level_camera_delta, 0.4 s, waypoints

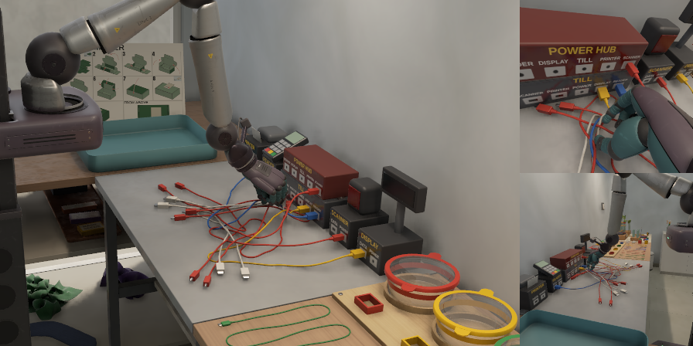R 57 752 1764, 6 93 36, 96 3 -26, 10, tips 15 29 125, 15 65 125, 7 43 74, -10 40 66, -21 39 60. Base. Camera 799, 1 36 93, 100 -4 0

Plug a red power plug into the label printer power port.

R508487515505495495499t500500500i499499501m500500499r500500500l500499500 B500500500
